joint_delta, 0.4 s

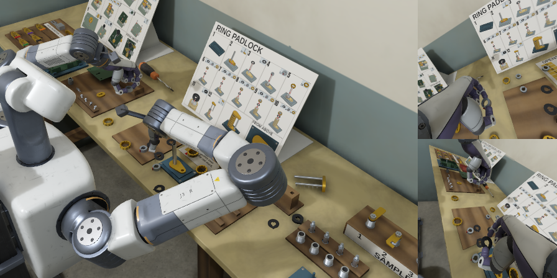R joints 119 32 -100 129 80 -49 70, 386 45 85, -9 19 -98, 75 66 6, 14, tips 17 25 106, 17 66 108, 6 44 67, -10 42 60, -22 40 54. L joints 79 70 -49 132 76 -95 68, 450 262 119, 3 -15 -99, -99 -17 0, 9, tips 18 -30 107, 18 -63 108, 6 -45 63, -10 -43 56, -22 -42 51. Torso joints 515. Base. Camera -173 -817 952, 51 57 -64, 76 -65 1

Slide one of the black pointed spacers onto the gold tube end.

R566453485541380278948486t500504499i501495499m500500499r500500499l501500499 L501499500499501498500491t500497498i501506497m500500500r500500500l501501500 B500500500
